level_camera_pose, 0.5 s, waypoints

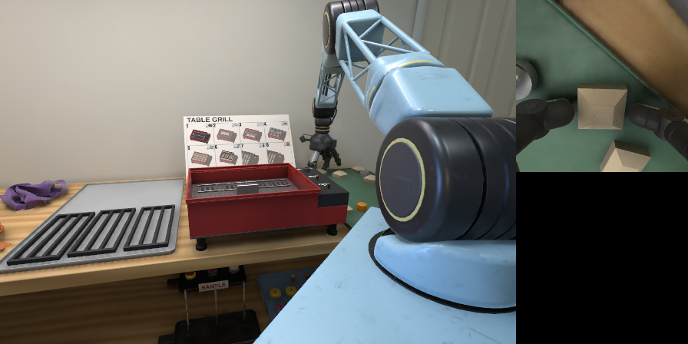R 274 354 1144, 3 100 4, 64 -5 77, 50, tips 0 -38 160, 30 125 157, 0 35 162, -30 125 156. Base. Camera 372, 0 30 95, 100 0 0
R569589536503600504564495577050t500500500i500500500m500500500r500500500 B500500500

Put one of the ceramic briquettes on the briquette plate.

R569590536503600504564495577029t500502499i500498502m500492496r500498502
